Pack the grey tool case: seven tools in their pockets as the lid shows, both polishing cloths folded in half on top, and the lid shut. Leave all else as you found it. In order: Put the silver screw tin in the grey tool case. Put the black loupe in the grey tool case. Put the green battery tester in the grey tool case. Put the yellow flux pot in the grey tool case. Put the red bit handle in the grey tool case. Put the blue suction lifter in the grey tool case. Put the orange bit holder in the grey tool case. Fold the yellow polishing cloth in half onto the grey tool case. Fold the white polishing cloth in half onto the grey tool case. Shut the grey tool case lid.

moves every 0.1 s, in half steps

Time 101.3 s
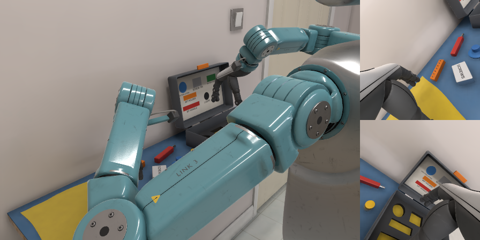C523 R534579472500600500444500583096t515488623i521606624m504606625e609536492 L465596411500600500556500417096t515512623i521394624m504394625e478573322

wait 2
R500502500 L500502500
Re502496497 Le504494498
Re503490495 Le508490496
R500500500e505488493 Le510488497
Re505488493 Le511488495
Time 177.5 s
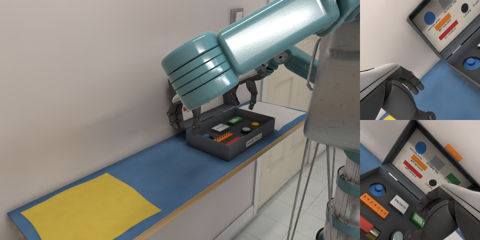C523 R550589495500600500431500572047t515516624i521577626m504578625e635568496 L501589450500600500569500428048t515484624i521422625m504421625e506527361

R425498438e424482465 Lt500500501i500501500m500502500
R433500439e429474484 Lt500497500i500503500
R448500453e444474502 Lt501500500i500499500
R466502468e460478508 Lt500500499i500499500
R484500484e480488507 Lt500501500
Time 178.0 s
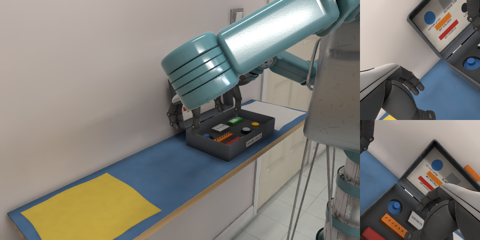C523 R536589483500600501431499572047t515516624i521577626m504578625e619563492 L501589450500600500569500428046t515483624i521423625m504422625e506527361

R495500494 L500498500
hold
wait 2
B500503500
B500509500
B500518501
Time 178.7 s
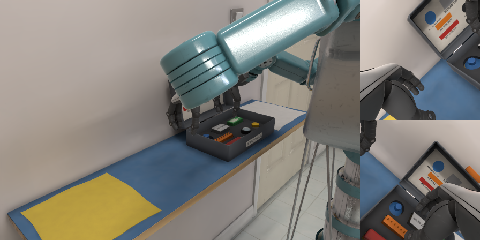C523 R535589482499600500430499572047t515516624i521577626m504578625e617562491 L500589449500600500569500428046t515484624i521423625m504422625e505527359

B500528501
B500538501
B500546501
B499552502
B499558502
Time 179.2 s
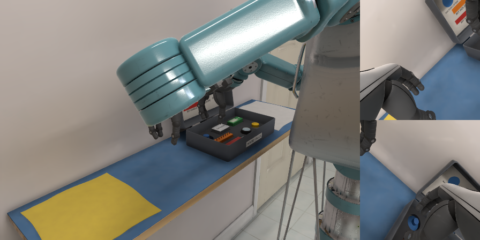C523 R519589466499600500430499572047t515516624i521577626m504578625e602562476 L485589433500600500570500428046t515484624i521423625m504422625e490527343

B500562502
B500566502
B500568502
R500500500 B500568502
B499567503
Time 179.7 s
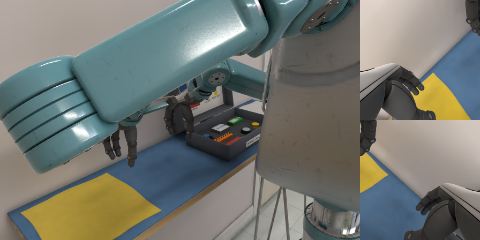C523 R494589439499600500430499571047t515516624i521577626m504578625e576562449 L460589406500600500570500429046t515484624i521423625m504422625e466527316

B499564503
B500561502
B500556501
B500549501
B500542502
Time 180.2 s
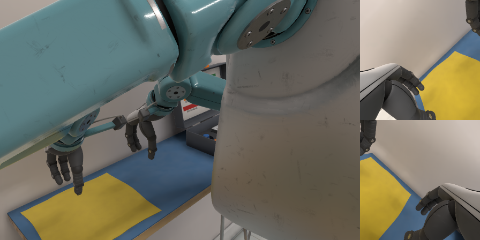C523 R471589415500600500429499570047t515516624i521577626m504578625e554562426 L437589381500600500571500429046t515484624i521423625m504422625e444527292

B500534502
B500525501
B500515500
hold
hold
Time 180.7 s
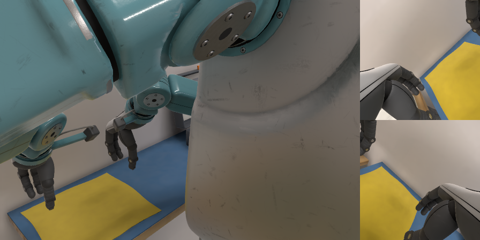C523 R463589406500600501429499570047t515516624i521577626m504578625e545562417 L429589372500600501571500430046t515484624i521423625m504422625e436527283

hold
hold
hold
hold
hold
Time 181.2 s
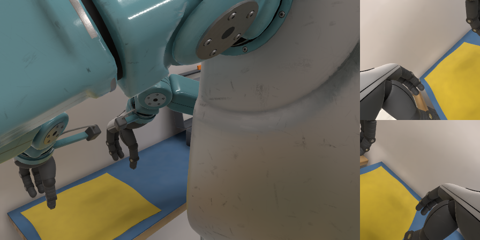C523 R463589406499600500429499570047t515516624i521577626m504578625e546562417 L429589372500600500571500430046t515484624i521423625m504422625e436527283

R495518507e500496513 L498518507
R488538514e498490527 L494540512
R484560525e496486537 L491564520500502500500
R481574531500502500500e498490527 L486576527
R480584536e500498510 L483584534500502500500
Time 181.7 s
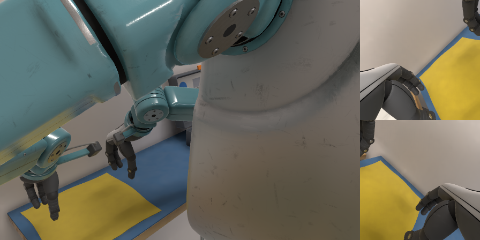C523 R460600411500600501429499571047t515516624i521577626m504578625e545560423 L427600376500600500570500429046t515484624i521423625m504422625e437533288

R482584535498502501500 L483582534500502500500
R487574528498502501500e495496504 L487572528
R491558520e490488510 L489556522
R494538515e490488510 L493538513
R498524507e493492508 L497524505
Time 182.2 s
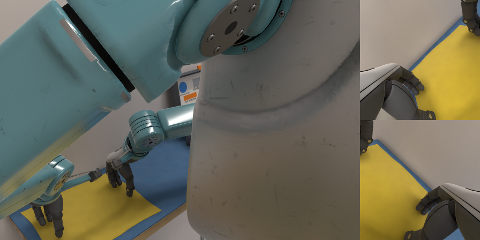C523 R457617418500600500430500572047t515516624i521577626m504578625e544559424 L424617383500600500570500428046t515484624i521423625m504422625e440541297

R500514503500500500500e493494508 L498516501
R498510501e494494505 L500512500
R500508500e497498502
L500508500
hold
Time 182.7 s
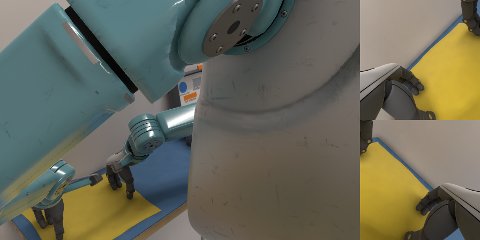C523 R457619418499600500430500572047t515516624i521577626m504577625e542557426 L424619383500600500570500428046t515484624i521423625m504423625e440543298

Rt500501500
Lm500499501
R500508503t500505500i500495500m500495500 L500508500t500495500i500505500m500504501
R498508504 L497508502
R497508505t500501500i500494500 L495508504i500505500m500505500
R495508507i500494500m500495500e492494503 L494508505t501500500i500505500m500505500
R493508508t500502500i500494500e491490507 L494508505i500505500m500505500
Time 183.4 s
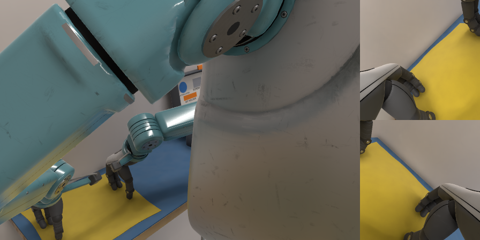C523 R456619419499600500430500572044t515513625i521573626m504572625e541557426 L423619384500600500570501428042t514485625i521429625m504427625e440543299

R493508508t500502500i500494500m500496501e491490507 L494508505i500505500m500505500
R496508508i500494500m500496501e494492505 L494508505t501498500i500505500m500505500
R496508508t501503500i500494500m500495500e494494502 L494508505i500505500m500505500
R496508508i500494500m500495500e494496499 L494508505i500505500m500505500
R495508507i500494500m500495500e494494502 L494508505t501497500i500505500m500504500
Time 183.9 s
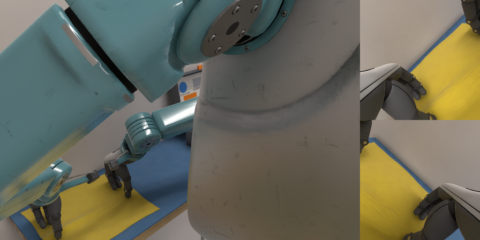C523 R454619420499600500430499572038t515511625i521564626m504564625e540554427 L422619386500600500570500428038t515489625i521437625m504435625e440543300

R495508507i500494500m500495500e491492505 L494508505i500505500m500504500
R495508507i500494500m500495500e491492505 L492508506i500505500m500504500
R495508507i501493500m500495500e491492505 L492508506i500505500m500504501
R495508507i501494499m500495500e491490505 L494508505i500504501m500504501
R495508507i500493499m500495500e491490505 L494508505i500504501m500504501
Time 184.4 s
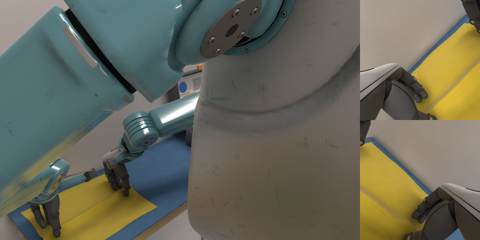C523 R453619422499600500430499572029t515511625i521554626m504555625e537552429 L420619387500600500570500428031t515490625i521445625m504443625e440543302

R495508507i500494499m500495500e491490502 L494508505i500504500m500504500
R495508507m500495500e493492501 L494508505i500505499m500505500
R495508507i500496499m500496500e494496499 L492508506i500504499m500504500
Rm500496500 L494506505m500504501
R498506504t500516499i499497499m500499499 Lm500504501
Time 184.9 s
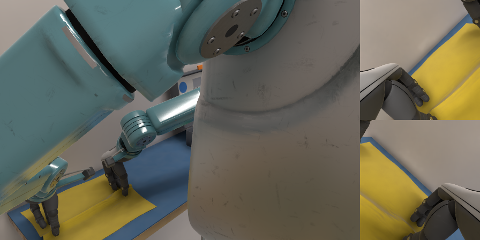C523 R452619423500600500430500572025t515508625i521548625m504549625e536550430 L419619388500600500570500428026t515492625i521452625m504450625e440543303

R500504503t501525497i499493497m500497498 L498504501t500487500m501500500
R500502503t502530495i499489495m500495497 L500502500t501480498i499507498m501502499
R500500503t502526495i499490495m501494498 L502500499t501474495i499512495m501505497
R498496501t501515496m501494499 L499498498t502476495i499512494m500507497
R500496500t501515496 L497494500t501483496m500506498
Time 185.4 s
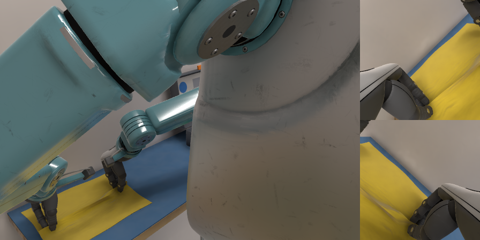C523 R452619424500600500430500572000t516528623i520542622m505545624e536550430 L419619388500600500570500428002t515474623i519458622m505456623e439543303

R499494498t501516496i499492496 L498494501
L498496501t501483495i500508496
R500498500t501516496
Rt501516496 Lt501483495
Rt501517495
hold
R502498499 L500498500t501482495
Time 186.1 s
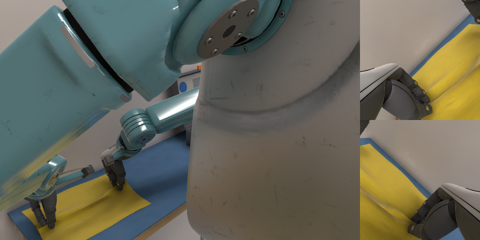C523 R452618423500600500430500572000t516529624i520544623m505544624e536550431 L419618389500600500570500428000t516472624i521457623m505458623e439542303

R505480496 L504480499
R511460494 L509460498
R523438490 L521438491
R533424484 L532424485
R539414482500498500500e517484540 L539414482500498500500
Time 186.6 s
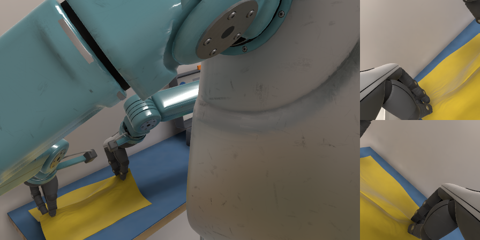C523 R456606421499600500430499572000t516529624i520544623m505544624e539549436 L422606387500600500570500428000t516471624i521457623m505458623e437538298

R541410480e513480538 L541410480
R542408479e508482532 L541408480
R542410479500498497500e504482525 L542410482e485464484
R541414480e501482520 L539416482499498498500e487466490
R536422484e497482515 L535424483e489472493
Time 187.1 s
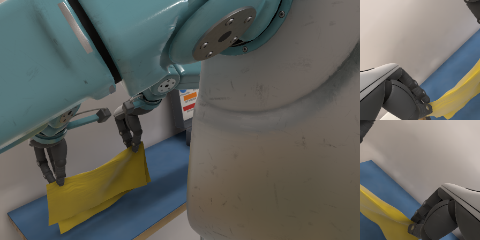C523 R466585416499600500429499570000t516529624i520544623m505544624e542544444 L432585382499600501571501429000t516471624i521457623m505458623e434529292

R526440487 L527440486e492480496
R518458491 L519458492
R509478495 L510480497
hold
L500500500
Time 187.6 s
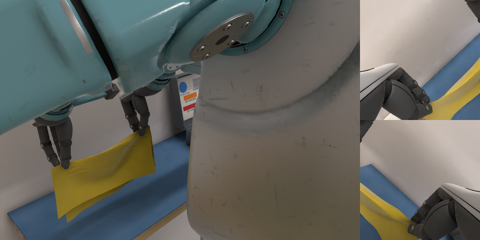C523 R471573414500600500429500570000t516529624i520544623m505544624e541542446 L438573380500600500571500430000t516471624i521457623m505458623e433526292

hold
hold
hold
hold
hold
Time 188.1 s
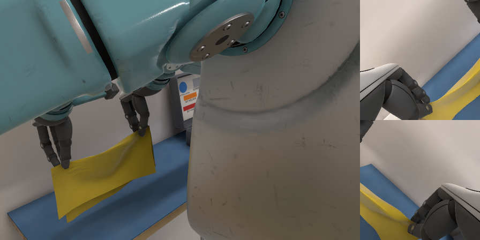C523 R471573414500600500429500570000t516529624i520544623m505544624e540542446 L437573380500600500571500430000t516471624i521457623m505458623e433526292

hold
hold
hold
B500499500
B500496500
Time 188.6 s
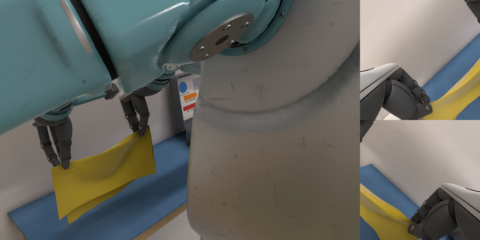C523 R471573414500600500429500570000t516529624i520544623m505544624e541542446 L437573380500600500571500430000t516471624i521457623m505458623e433526292

B500489500
B500481500
B500472499
B500465499
B500459500
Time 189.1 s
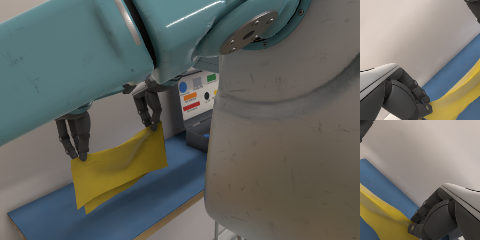C523 R479573423500600500429500570000t516529624i520544623m505544624e549542454 L445573389500600500571500430000t516471624i521457623m505458623e441526301

B500453500
B500446499
B500441499
B500438499
B500435499
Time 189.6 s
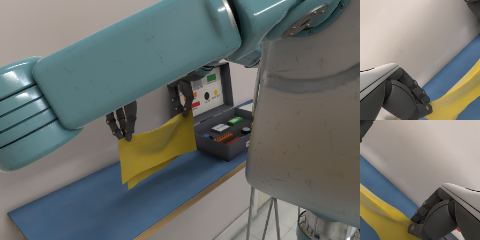C523 R500573445500600500429500571000t516529624i520544623m505544624e569542476 L466573411500600500571500429000t516471624i521457623m505458623e461526323

B500432499
B500430499
B500429499
B500429499
B500431499
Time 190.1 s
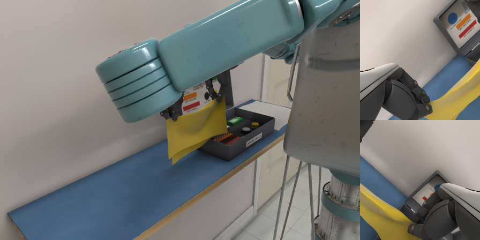C523 R524573470500600500429500571000t516529624i520544623m505544624e596542504 L490573436500600500571500429000t516471624i521457623m505458623e487526351

B500433499
B500436499
B500439499
B500444499
B500449499
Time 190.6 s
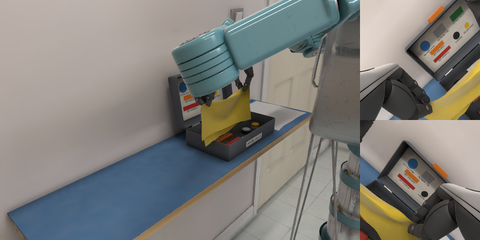C523 R550573499500600500430500571000t516529624i520544623m505544624e620542529 L517573465500600500570500429000t516471624i521457623m505458623e511526377

B500456499
B500462499
B501469500
B501476500
B500484500
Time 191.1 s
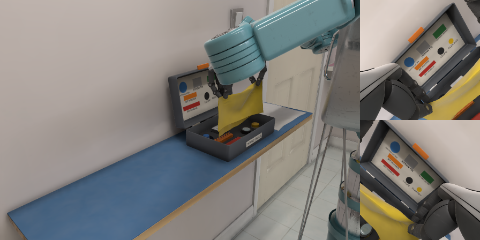C523 R564573513500600500430500571000t516529624i520544623m505544624e634542544 L530573479500600500570500429000t516471624i521457623m505458623e524526391

B499492500
hold
hold
hold
hold
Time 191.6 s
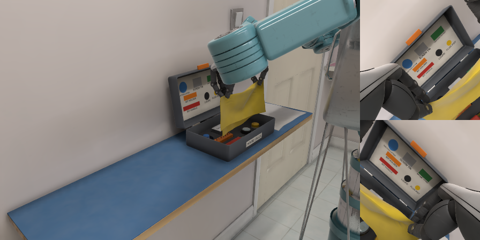C523 R565573514500600500430500571000t516529624i520544623m505544624e635542545 L531573480500600500570500429000t516471624i521457623m505458623e526526393

hold
hold
hold
hold
hold
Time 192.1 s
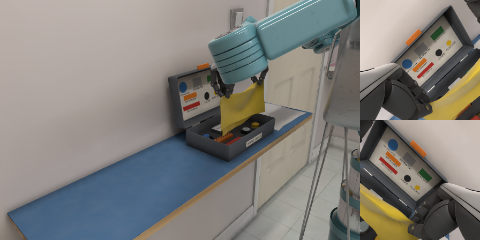C523 R565573514500600500430500571000t516529624i520544623m505544624e635542545 L531573480500600500570500429000t516471624i521457623m505458623e526526393

hold
hold
hold
hold
hold
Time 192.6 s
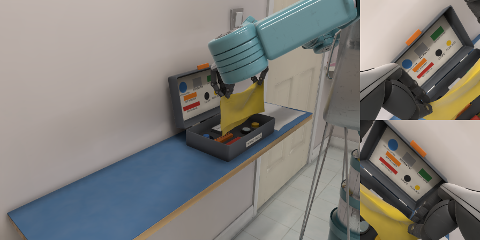C523 R565573514500600500430500571000t516529624i520544623m505544624e635542545 L531573480500600500570500429000t516471624i521457623m505458623e526526393

hold
hold
R502500499499500498500 L502500499499500498500
R508500488495500494500 L510500487495500494500
R517502473488498489500e493496498 L517502473488498489500
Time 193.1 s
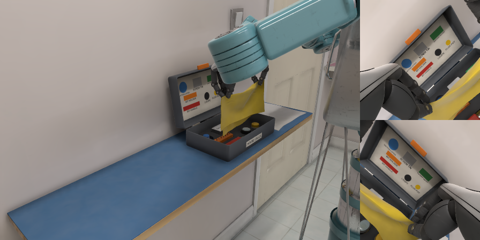C523 R566573513502600499430502571000t516529624i520544623m505544624e635542545 L532573480502600499570498429000t516471624i521457623m505458623e526526392

R529506456482498484500e487484503 L530506455482498484500
R538510446478498479500e485478504 L540510444478498479500
R543518442477498475500e487482503 L544520441477498475500
R538530446479498478500e490486503 L541532443478498476500
R522548467487498487500e497492505 L527548463
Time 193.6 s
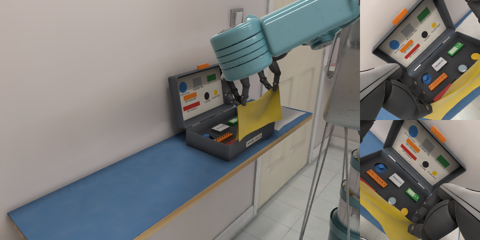C523 R575576501518597483431524568000t516529624i520544623m505544624e632538545 L541576467518597483569475432000t516471624i521457623m505458623e526524388

R504558489e504504502 L504558489
R481558518503500503500 L480556516504500505500
R462550539509500508500 L461548537508500509500
R448542550513500513500 L450542549513500513500
R445536553513500515500 L445538553514500514500
